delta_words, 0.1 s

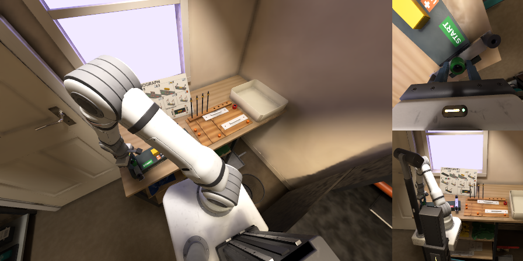R -352 694 284, 0 100 0, 6 0 -100, 42. Base. Head -23 54. Camera 776, 0 81 59, 100 0 0

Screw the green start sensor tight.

R right 0 ccw 26 B500500500
